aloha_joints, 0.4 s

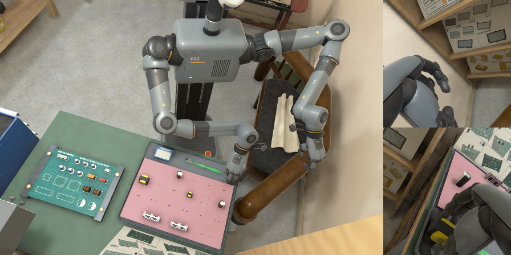R joints 60 11 -83 91 29 -103 123, 494 107 35, 0 1 -100, 86 -51 -1, 43, tips 17 16 124, 26 75 125, 6 75 125, -13 40 66. L joints -8 111 -11 130 53 -45 77, 511 379 183, 1 0 -100, -97 -26 -1, 11, tips 17 -28 107, 26 -65 109, 6 -44 75, -13 -40 66. Torso joints 656. Base. Camera 863 -225 1164, -48 13 -87, 11 99 8
[-0.139, 1.938, -0.184, 2.271, 0.932, -0.783, 1.337, 0.11, 0.017, -0.028, 0.107, 0.026, -0.065, 0.109, 0.006, -0.044, 0.075, -0.013, -0.040, 0.066, 1.054, 0.183, -1.455, 1.586, 0.500, -1.790, 2.143, 0.44, 0.017, 0.016, 0.124, 0.026, 0.075, 0.125, 0.006, 0.075, 0.125, -0.013, 0.040, 0.066, 0.656, 0.000, 0.000, 0.000]

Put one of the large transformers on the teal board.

[-0.141, 1.949, -0.186, 2.272, 0.932, -0.775, 1.345, 0.11, 0.017, -0.028, 0.108, 0.026, -0.066, 0.109, 0.006, -0.044, 0.075, -0.013, -0.040, 0.066, 1.051, 0.183, -1.458, 1.584, 0.496, -1.785, 2.144, 0.18, 0.017, 0.023, 0.124, 0.025, 0.065, 0.125, 0.006, 0.067, 0.125, -0.013, 0.040, 0.066, 0.656, 0.000, 0.000, 0.000]
